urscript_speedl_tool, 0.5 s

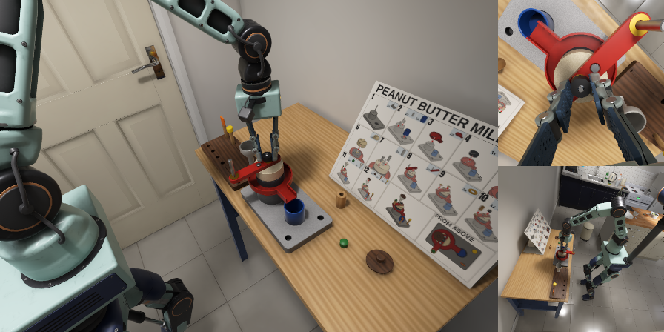R -26 459 554, 0 100 0, -100 0 6, 26. Base. Camera 640, -11 67 74, 99 16 0

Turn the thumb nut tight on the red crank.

speedl(in_tool([0.000, -0.001, 0.000, 0.00, 0.00, 1.22]), a=5)
rq_move(221)
set_base([0.000, 0.000, 0.000])
